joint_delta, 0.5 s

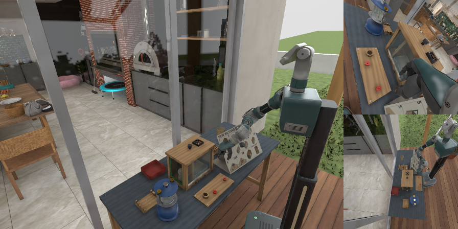R joints 42 18 -83 115 10 -86 68, 388 114 957, 0 0 -100, 94 34 -1, 22, tips 15 21 124, 16 72 125, 6 44 74, -10 40 66, -21 39 59. Torso joints 858. Base. Camera 178 1203 1803, 43 -79 -43, -89 -46 -5

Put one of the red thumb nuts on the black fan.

R430499432351407678518502t500499500i500501500m500500500r500500500l500500500 B500500500
